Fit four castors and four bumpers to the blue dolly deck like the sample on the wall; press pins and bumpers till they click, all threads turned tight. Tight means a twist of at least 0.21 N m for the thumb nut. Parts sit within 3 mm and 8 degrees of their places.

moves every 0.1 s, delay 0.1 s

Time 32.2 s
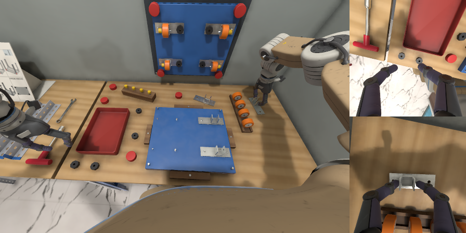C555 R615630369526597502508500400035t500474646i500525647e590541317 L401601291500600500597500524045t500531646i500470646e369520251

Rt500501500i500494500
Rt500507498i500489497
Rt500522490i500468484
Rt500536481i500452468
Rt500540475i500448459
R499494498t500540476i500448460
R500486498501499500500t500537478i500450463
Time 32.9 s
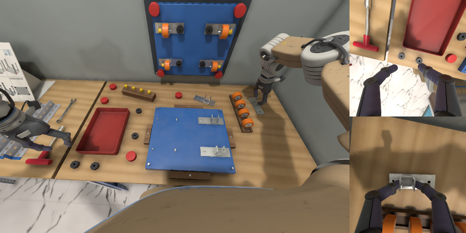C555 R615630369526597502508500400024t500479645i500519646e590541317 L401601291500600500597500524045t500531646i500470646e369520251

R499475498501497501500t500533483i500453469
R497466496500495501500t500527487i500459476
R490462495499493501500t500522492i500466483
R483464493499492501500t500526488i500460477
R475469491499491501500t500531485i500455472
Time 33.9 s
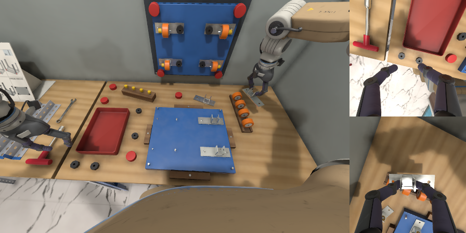C555 R595608364521597508535500406023t500480644i500520646e599523312 L401601291500600500597500524045t500531646i500470646e369520251

R442498483499480502500
R439498483499479502500e477494508
R438498483499478502500e471489508
R441498483500478501500e468490508
R440498483500478501500e466494508
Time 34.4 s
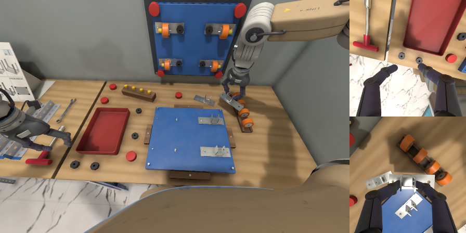C555 R563608356515598513566500425023t500480644i500520646e590518315 L401601291500600500597500524045t500531646i500470646e369520251

R439499483500478501500e464497507
R439499484501478501500
R440498484501479500500
R441498483501480500500
R440498483502481500500
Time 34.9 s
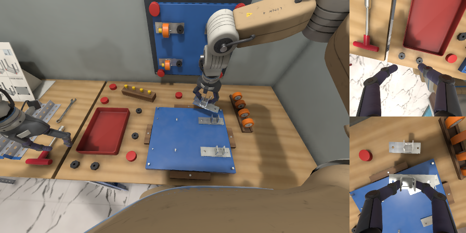C555 R531608349508598519590501457023t500480644i500520646e570515318 L401601291500600500597500524045t500531646i500470646e369520251

R441498484502483500500
R443499485502485500500
R447502485502487500500
R453507486502489500500
R465512490501492500500
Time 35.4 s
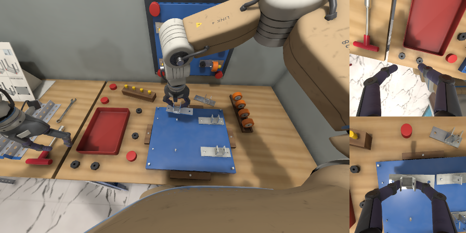C555 R499609341503597524599500487023t500480644i500520646e545517315 L401601291500600500597500524045t500531646i500470646e370520251

R477518494501496500500
R488519496 L502498499
R497516497
R501510499
hold
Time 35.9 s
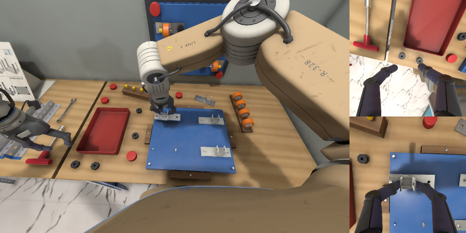C555 R487617338502597525600500494023t500480644i500520646e533525312 L402601291500600500597500524045t500531646i500470646e370520251

hold
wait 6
Rt500539476
R503499500
hold
hold
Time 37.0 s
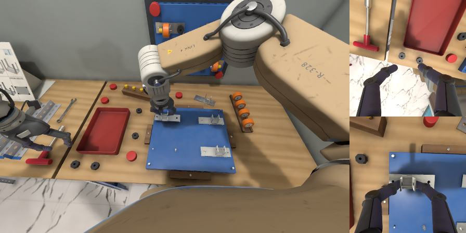C555 R487619338501597526600500494023t500480644i500520646e533525312 L402601291500600500597500524045t500531646i500470646e370520251

hold
R502499500501500498500
R501500501502501496500
R501501500
R501502500
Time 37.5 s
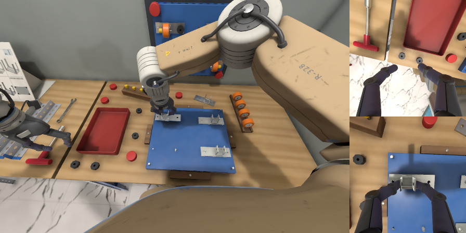C555 R488620339504596527600498494023t500480644i500520646e531526311 L402601291500600500597500524045t500531646i500470646e370520251

R502502500
R502502499
R501502499
R501503499
R502504499
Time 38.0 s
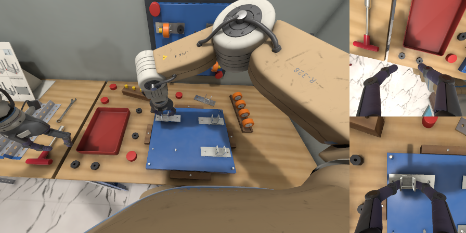C555 R488622339505596527600497493023t500480644i500520646e530528311 L402601291500600500597500524045t500531646i500470646e370520251

R502503499
R502502499
R502501499i500445452
hold
hold
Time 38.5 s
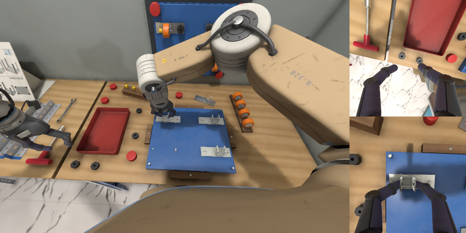C555 R488624339505596527600497493023t500480644i500520646e530529311 L402601291500600500597500524045t500531646i500470646e370520251

Rt500531484i500453468
R502498499t500512496i500481493
Rt500499500i500501500
R502496499t500497500i500503500
R502487499t500496500i500504500
R503478500500502500500t500492500i500510500
R510479504500511503500t500491501
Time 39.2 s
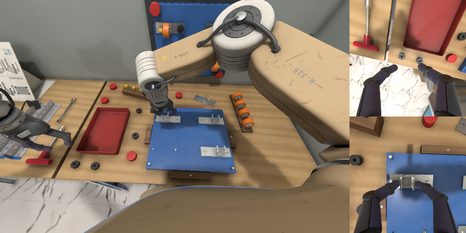C555 R488621339505596527600497493033t500474645i500524646e530528311 L402601291500600500597500524045t500531646i500470646e370520251

R518486509501521506500t500496501i500506500
R525492513502532508500i500501500
R528496515502539510500e519500509
R526499514502542511500e519501508
R525499513502544512500e520503508
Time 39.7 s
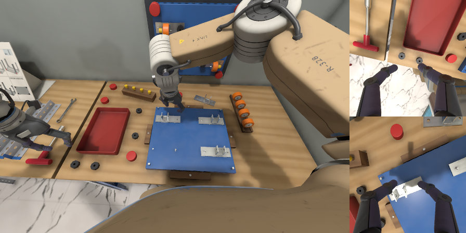C555 R498616345506596527582510444045t500469646i500531647e539524315 L402601291500600500597500524045t500531646i500470646e370520251

R524499512503545511500e517502506
R523500512503544511500e515503505
R523500512503544511500
R522500511503544511500
R521500511503544511500e512503503
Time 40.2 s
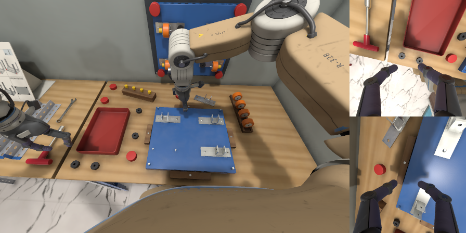C555 R510616352508596526512525404045t500469646i500530647e550526319 L401601291500600500597500524045t500531646i500470646e369520251

R522499512503545511500e512503503
R521499511503544511500e513505503
R521500511504544511500e511502502
R522500511504544510500e509501501
R522498512504545510500
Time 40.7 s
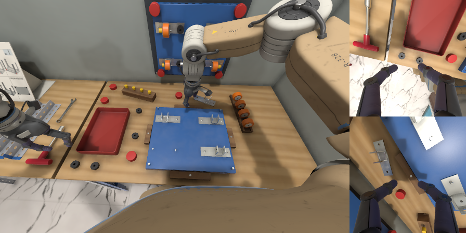C555 R521617359509596525433525430045t500469646i500530647e558527320 L401601291500600500597500524045t500531646i500470646e369520251

R523500512504545510500
R524500512504544510500e512503501
R526500513504543510500e512503501
R526499514505542510500e512505501
R527501514504538509500e513508501
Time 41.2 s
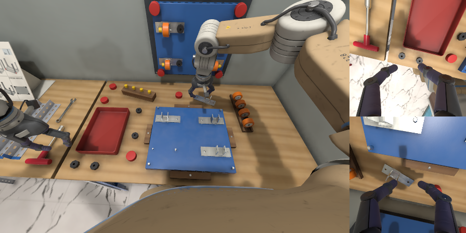C555 R534617366511597523401511504045t500469646i500530647e565529321 L401600291500600500597500524045t500531646i500470646e369520251

R525502513503530507500
R524503512502521504500
R521505511502512502500
R515508507501505501500
R509508503
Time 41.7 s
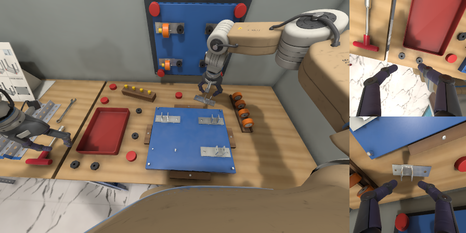C555 R546620373512597523411501545045t500469646i500530647e571533321 L401601291500600500597500524045t500531646i500470646e369520251

R503505500
hold
hold
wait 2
R501499499
R501500499
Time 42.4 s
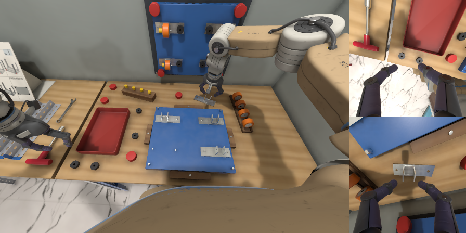C555 R547622374512597523411501545045t500469646i500530647e572535321 L401601291500600500597500524045t500531646i500470646e369520251

R500505499
R499511499501500501500
R499514499
R501513499
R501510499
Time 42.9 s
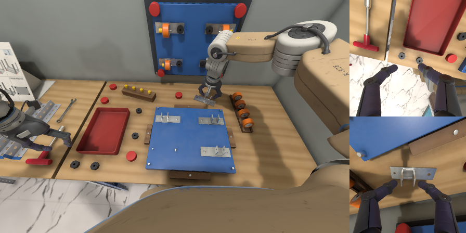C555 R546627374511597523411500545045t500469646i500530647e571537321 L401601291500600500597500524045t500531646i500470646e369520251

R500508498
hold
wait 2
R501499499
Rt500505500i500495500
hold
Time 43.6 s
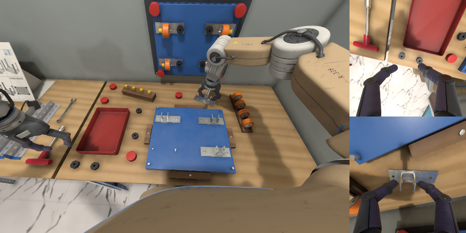C555 R546630374511597523411500545045t500469646i500530647e571540321 L401601291500600500597500524045t500531646i500470646e369520251

Rt500505500i500495500
Rt500505500i500495500
Rt500505500i500495500
Rt500505500i500495500
Rt500501500i500499500
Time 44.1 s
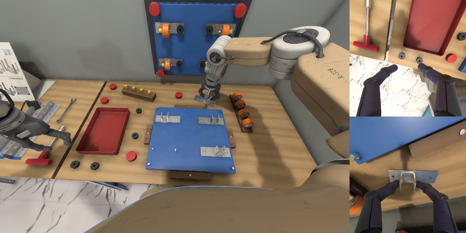C555 R546630374511597523411500545031t500476646i500524647e571540321 L401601291500600500597500524045t500531646i500470646e369520251

Rt500518493i500475489
Rt500533482i500454471
Rt500543471i500444454
R501497499500499500500t500541473i500445456
R501490498499497500500
R500481497498493499500t500539475
R495472491496485497500
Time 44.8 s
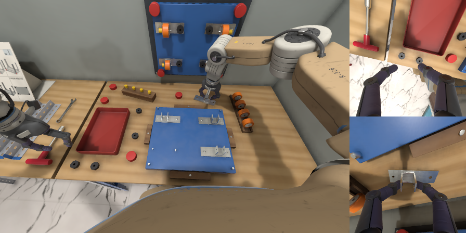C555 R546629374511597523410500543023t500481644i500521645e571539321 L401601291500600500597500524045t500531646i500470646e369520251

R489468484494476495500
R481472475492467494500
R475480468490460494500e486475498
R474490466489457495500e482479498
R475495467489455495500e482486498
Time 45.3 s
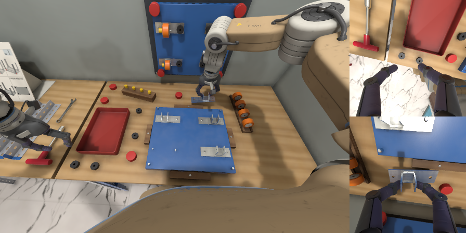C555 R538616365509598517401510494023t500481644i500521645e570527321 L401601291500600500597500524045t500531646i500470646e369520251

R476497468489455497500e483490498
R477498470490455498500
R478498471491456499500
R479498472491456500500
R479498472490455501500
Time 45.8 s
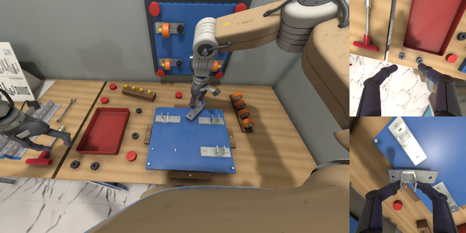C555 R525615348506600505438508422023t500481644i500521645e562521319 L401601291500600500597500524045t500531646i500470646e369520251

R479497472491454502500
R480497473492455503500
R479498472491455504500
R479498472492456505500
R477498471492455507500
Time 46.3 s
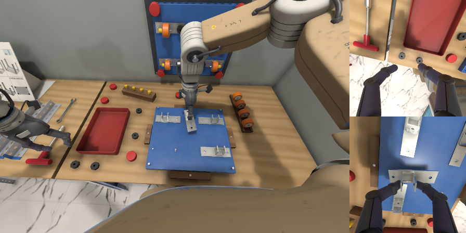C555 R513615334504600492518492402023t500481644i500521645e555518318 L401601291500600500597500524045t500531646i500470646e369520251

R477498470492456508500
R477498469493456508500
R475498466494456510500
R473498464494458510500
R474498465494463510500
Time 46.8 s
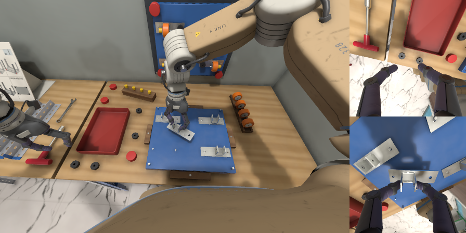C555 R500615317501598481585489449023t500481644i500521645e546516315 L401601291500600500597500524045t500531646i500470646e369520251

R476499468495471508500
R478502471497481506500
R482505475499490503500
R490508484499496502500
R496510493
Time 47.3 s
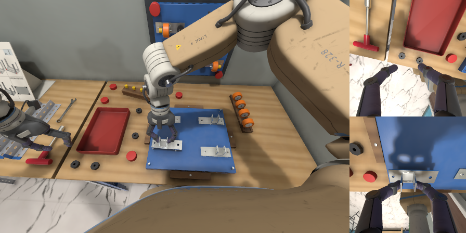C555 R487616301500597475600499494023t500481644i500521645e535518312 L402601291500600500597500524045t500531646i500470646e370520251

R501506499
hold
Rt500538476i500445455
R501498499
hold
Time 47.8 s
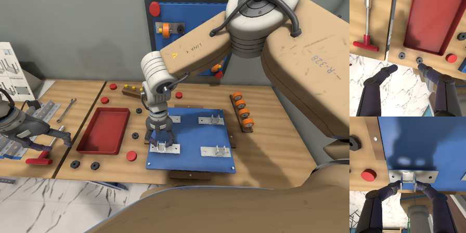C555 R485619300499596474600500495023t500481644i500521645e534520312 L402601291500600500597500524045t500531646i500470646e370520251

hold
hold
R500499500501500498500
R499500500502500496500
R499501499
R501502499
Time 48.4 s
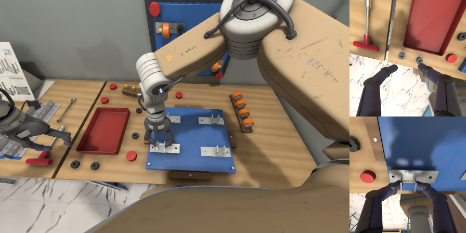C555 R485620300502597475600496495023t500481644i500521645e532520310 L402601291500600500597500524045t500531646i500470646e370520251

R502503499
R502503500
R501502499
R501502499
R501503499
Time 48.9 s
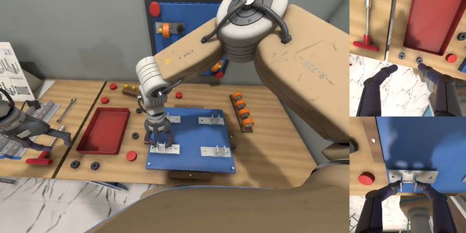C555 R485622300502597475600496495023t500481644i500521645e531522310 L402601291500600500597500524045t500531646i500470646e370520251

R501503499e499508501
R502502500e498508500
R502501500e499504500
Re498503499
hold
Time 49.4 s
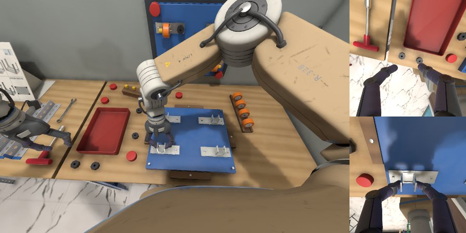C555 R485624300502597475600496495023t500481644i500521645e531524311 L402601291500600500597500524045t500531646i500470646e370520251

hold
hold
Rt500530484i500454470 L500504498500488500500t500499500e501496500
Rt500511496i500481493 L499509497500475500500t500494499i500509499e502491499
R501498499t500499500i500501500 L498511496500466500500t500499500i500501500e503489499
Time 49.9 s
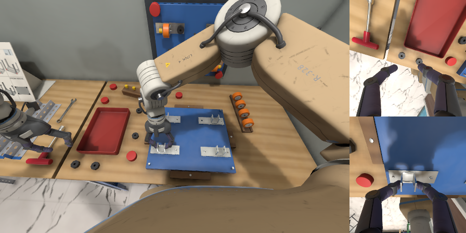C555 R485624300502597475600497495024t500481644i500521646e531525311 L401603291500600500593500536044t500530646i500470646e370520251

R501495499t500497500i500503500 L498511496500459500500t500491498i500512497e502491499
R501486500t500496500i500504500 L498510496501456500500t500502501i500497501
R504477500t500492501i500506500 L498510496501455500500t500503501
R517475506502500500500t500491501i500506500 L498511496500453500500t500505501
R532477513504499500500t500494501i500504500 L499510497500453500500e499509502
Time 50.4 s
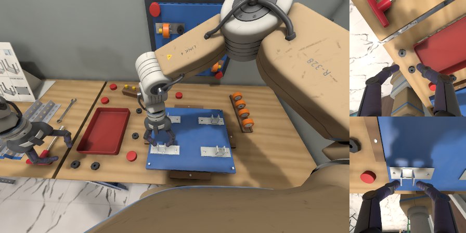C555 R486618300502597476600497495038t500473645i500528646e532521311 L400609289500600500542500591039t500529646i500473647e370518250

R546481519506499500500 L499508497500454501500e499506501
R554483522507500501500 L499509497500454501500e499507501
R558484524508500501500 L498510497500453500500
R558485525509500500500 L498510497500453500500
R554486524509500500500 L498510496500454500500
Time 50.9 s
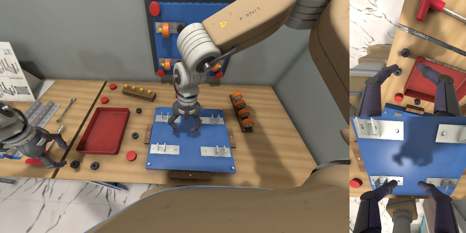C555 R512608312500599489600499495045t500469646i500530646e555509315 L398615288500600500458500591042t500530646i500471647e368522250

R551487522508500500500 L498511496501456500500
R545489519506500500500 L498511497500460500500
R538490516504499500500e535500496 L499510497500467500500e501506501
R530492513e527503497 L499512497500476500500
R522494509e518505498 L498513497500484501500
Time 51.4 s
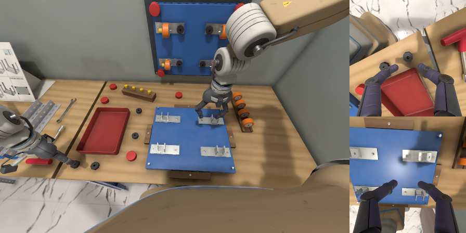C555 R535603323499600500600501495045t500469646i500530646e580504312 L396622287500600500409500541042t500530646i500471647e366528249

R513497504 L498515497
R504498501 L499512498501498500500
L500507498
hold
hold
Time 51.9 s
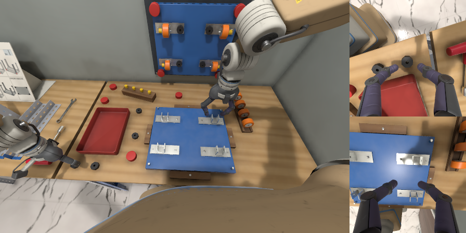C555 R540602325500600500600500495045t500469646i500530646e586505311 L395628286500600500405500531042t500530646i500471647e366532250

hold
hold
L501506498500503500500
L501513497500505500500
L501514497
L500511498500501501500
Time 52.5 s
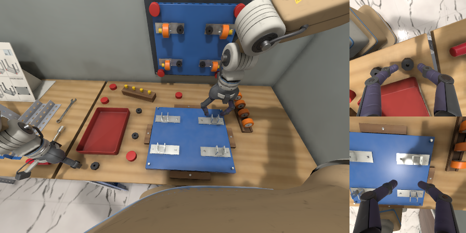C555 R539602325500600500600500495045t500469646i500530646e585505312 L396632285500600500406500535042t500530646i500471647e366533250

hold
L501500499
hold
hold
Lt500495500i500505500
hold
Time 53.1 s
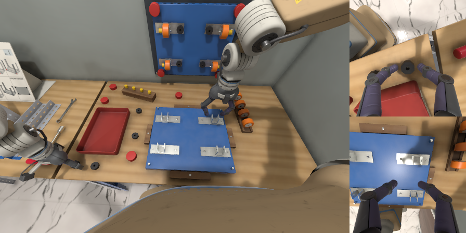C555 R539602325500600500600500495045t500469646i500530646e585505312 L395634285499600500406499535042t500529646i500471647e367535251

Lt500495500i500506500
Lt500495500i500506500
Lt500495500i500505500
Lt500495500i500506500
Lt500491497i500513495
Lt500475488i500537480
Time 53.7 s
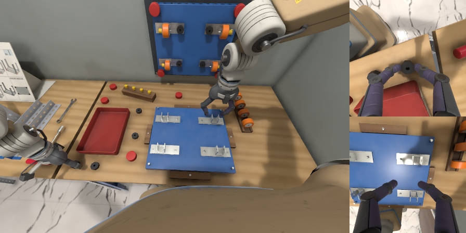C555 R539602325500600500600500495045t500469646i500530646e585505312 L395634285499600500406499535026t500521647i500479647e367535251

Lt500461475i500553459
Lt500458471i500555453
L501497499i500556453
L501490499t500460473
L501481500
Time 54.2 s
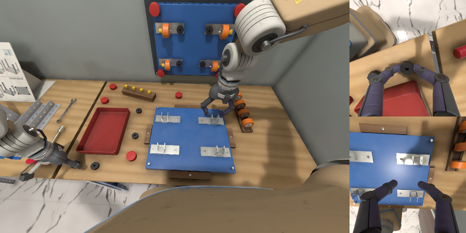C555 R539602325500600500600500495045t500469646i500530646e585505311 L396634285499600500406499535022t500518644i500480646e367535251

L500472499
L501468499
L501470499
L501477499
R501499499 L501486500
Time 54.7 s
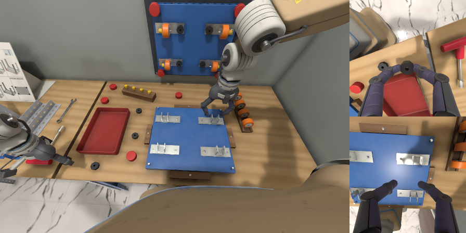C555 R539602325500600500600500495045t500469646i500530646e585505312 L395620285499600500406499535022t500518645i500480646e366529248

hold
hold
hold
B500500499
B501497490
B502492474
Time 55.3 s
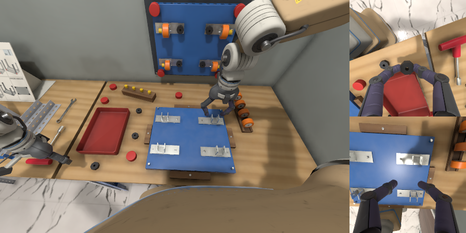C555 R540602325500600500600500495045t500469646i500530646e585505311 L395618285499600500406499535022t500518645i500480646e366527247

B503488457
L503497500 B503485444
B504483438
B504482437
B503484446
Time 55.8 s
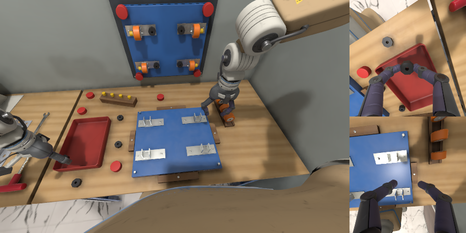C555 R540602325500600500600500495045t500469646i500530646e586505311 L396618285499600500406500535022t500518645i500480646e366527247

B503488458
B502493474
hold
hold
hold
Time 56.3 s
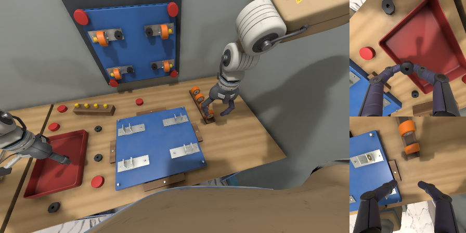C555 R539602325499600500600501495045t500469646i500530646e585505311 L395618285499600500406499535022t500518645i500480646e365527247

hold
hold
L508492500e504492505
L516486499e508486510
L528487499500501500500e512487517
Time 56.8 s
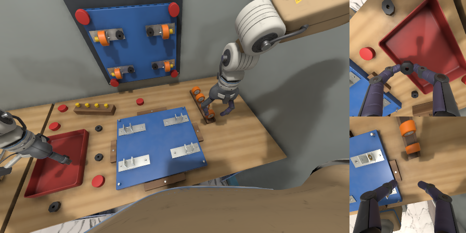C555 R540602325500600500600500495045t500469646i500530646e586505311 L397617285500600500406499535022t500518645i500480646e366525248

L539491501e519491527
L549495502500501500500e524494534
L556497502500502500500e530496539
L557498501500502499500t500461475i500557452e535497538
L558498501500502499500e540498537
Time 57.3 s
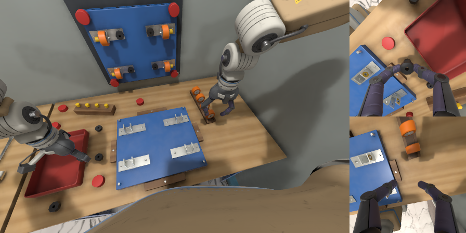C555 R540602325500600500600500495045t500469646i500530646e585505311 L418613286499600500407499537022t500518645i500480646e377521262

L557499501e545499535
L558499501500502499500
L556499501500502499500
L556501500500502499500
L550504501
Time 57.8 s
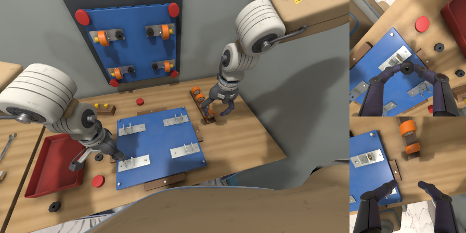C555 R539602325500600500600500495045t500469646i500530646e585505311 L449613287499600500408499540022t500518645i500480646e402520280

L542509501
L530516500
L517519499
L507518499
L502513499
